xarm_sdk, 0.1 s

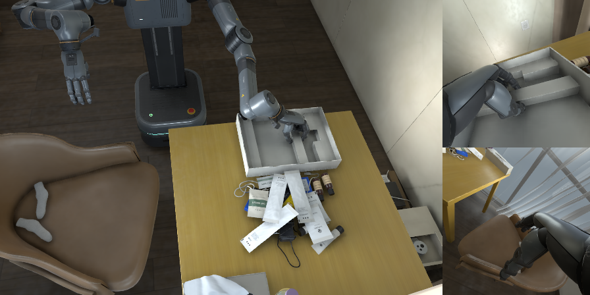R 542 -272 919, 0 0 -100, 100 0 0, 96, tips 17 -13 122, 29 106 124, 6 107 125, -18 107 121. L 755 471 775, 30 18 -94, 18 -97 -13, 16, tips 17 -23 123, 25 -68 124, 6 -44 72, -13 -41 64. Camera 1429 34 1820, -54 12 -84, 15 99 4
right.set_servo_cartesian([541.6, -271.6, 919.4, -180.0, 0.0, 90.0])
right.set_gripper_position(850)
right.move_thumb(16.8, -12.7, 121.9)
right.move_index(29.1, 105.9, 123.5)
right.move_middle(5.6, 107.0, 124.6)
right.move_ring(-18.0, 106.8, 121.1)
left.set_servo_cartesian([754.9, 471.0, 774.8, -171.9, -19.2, 7.7])
left.set_gripper_position(143)
left.move_thumb(17.0, -23.3, 123.0)
left.move_index(25.4, -67.7, 124.1)
left.move_middle(5.6, -44.1, 72.2)
left.move_ring(-13.2, -40.6, 64.3)

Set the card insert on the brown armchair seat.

right.set_servo_cartesian([541.5, -271.6, 919.4, -180.0, 0.0, 90.0])
left.set_servo_cartesian([755.1, 471.0, 776.7, -171.9, -19.2, 7.7])
left.set_gripper_position(4)
left.move_thumb(17.9, -33.8, 121.8)
left.move_index(24.6, -58.3, 122.8)
left.move_middle(5.6, -44.1, 69.2)
left.move_ring(-13.2, -40.6, 61.3)
